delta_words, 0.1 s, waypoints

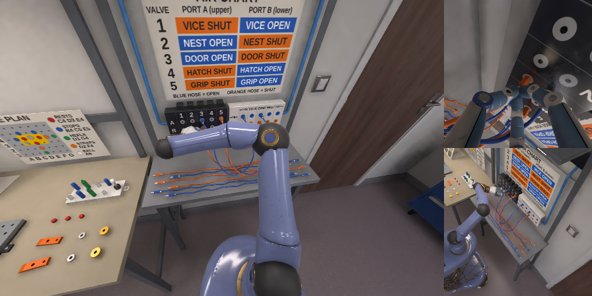R -97 413 588, 34 36 87, 9 -93 35, 1, tips 0 -7 147, 7 6 147, -9 3 147. Base. Head -10 41. Camera 618, 0 66 75, 100 0 0

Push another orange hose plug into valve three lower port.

R right 0 tipaway 0 open 24t500484499i509503500m492508499 B499500500 E499500
